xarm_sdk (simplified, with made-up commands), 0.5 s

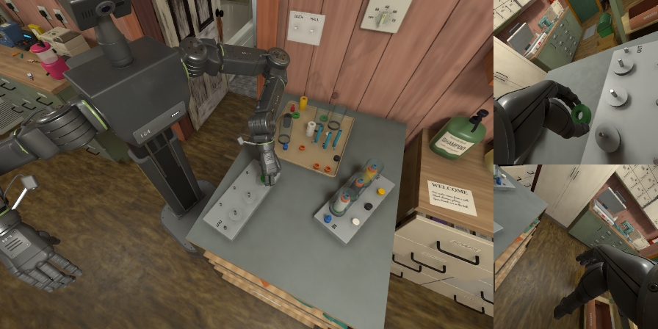R 323 -383 1174, 0 0 -100, 100 0 0, 81, tips 13 -10 103, 18 89 104, 3 90 105, -11 90 102, -24 88 86. L 446 147 967, 0 0 -100, -85 53 0, 32, tips 13 -16 105, 20 -62 105, 5 -61 105, -8 -34 48, -18 -35 43. Base. Camera 697 -198 1651, -41 41 -81, 75 67 -4
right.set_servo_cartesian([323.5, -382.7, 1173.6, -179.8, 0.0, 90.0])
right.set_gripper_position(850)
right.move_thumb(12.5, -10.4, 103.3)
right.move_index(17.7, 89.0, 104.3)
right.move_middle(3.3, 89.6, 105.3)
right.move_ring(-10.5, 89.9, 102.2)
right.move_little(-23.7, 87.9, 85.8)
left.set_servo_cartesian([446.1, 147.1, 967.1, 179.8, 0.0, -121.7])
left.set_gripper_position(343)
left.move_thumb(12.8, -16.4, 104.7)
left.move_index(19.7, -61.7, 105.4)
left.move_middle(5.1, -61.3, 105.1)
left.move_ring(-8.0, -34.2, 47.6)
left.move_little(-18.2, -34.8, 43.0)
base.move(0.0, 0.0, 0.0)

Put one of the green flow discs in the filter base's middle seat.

right.set_servo_cartesian([323.7, -383.6, 1173.3, -179.9, 0.0, 90.0])
right.move_thumb(12.5, -10.3, 103.3)
left.set_servo_cartesian([425.8, 74.9, 950.9, 180.0, -0.2, -129.9])
left.set_gripper_position(187)
left.move_thumb(13.7, -28.2, 102.6)
left.move_index(19.1, -55.3, 104.4)
left.move_middle(5.1, -55.2, 103.7)
left.move_ring(-8.8, -35.9, 46.6)
left.move_little(-18.0, -34.9, 42.8)
base.move(0.0, -0.1, 0.0)
